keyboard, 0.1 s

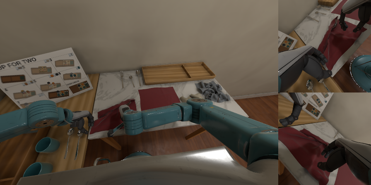R -84 511 208, -9 100 -2, -30 -1 95, 27, tips 15 26 124, 21 68 126, 4 68 125. L -261 493 147, 11 92 -39, -6 -38 -92, 31, tips 15 -24 125, 21 -70 125, 4 -70 126. Base. Camera 1402, 0 79 61, 100 0 0

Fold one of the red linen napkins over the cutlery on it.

R> d2 r5 w12 e1 z4 middle 0 1 0 L> d1 r1 w9 i2 q1 j1 z2 middle 0 -1 0
